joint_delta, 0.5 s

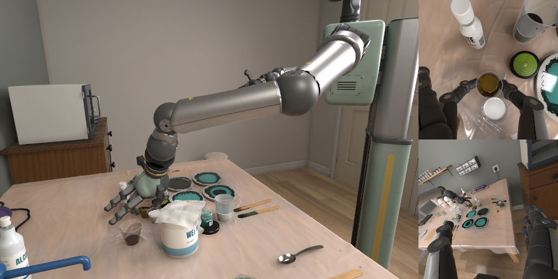R joints 68 73 -80 134 -14 -2 -172, 500 -69 315, 46 83 -31, 77 -55 -33, 126, tips 0 -75 145, 23 74 147, 0 74 147, -23 74 147. L joints 31 67 -32 61 -60 -2 128, 562 605 28, 42 -13 -90, -48 -87 -9, 33, tips 0 28 145, 23 -100 131, 0 -23 146, -23 -99 132. Torso joints 716. Camera 113 1132 398, 40 -88 -24, -91 -41 -1

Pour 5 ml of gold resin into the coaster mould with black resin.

L502508505512490499508485t500494499i500509508m500507498r500509507
